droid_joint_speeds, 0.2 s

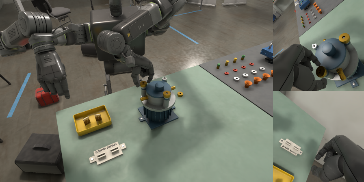R joints 118 50 -79 96 -95 82 -148, 564 -221 1050, 0 1 -100, 97 26 0, 7, tips 15 31 124, 15 63 125, 6 44 74, -10 40 66, -22 39 60. L joints 136 -2 -120 73 126 -113 166, 480 52 979, 0 0 -100, 30 -95 0, 20, tips 15 -23 124, 15 -71 125, 6 -44 74, -10 -40 66, -21 -39 60. Torso joints 176. Base. Camera 1037 -51 1417, -76 10 -65, 17 98 -5

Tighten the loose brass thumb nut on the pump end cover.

[0.00, 0.00, 0.00, 0.00, 0.00, 0.00, 0.00, 0.92, 0.000, 0.000, 0.000, 0.000, 0.000, 0.000, 0.000, 0.000, 0.000, 0.000, 0.000, 0.000, 0.000, 0.000, 0.000, 0.01, 0.01, 0.00, 0.04, -0.03, 0.03, -0.01, 0.80, 0.002, -0.005, 0.000, 0.000, 0.000, 0.000, 0.000, 0.000, 0.000, 0.000, 0.000, 0.000, 0.000, 0.000, 0.000, 0.000, 0.000, 0.000, 0.00]
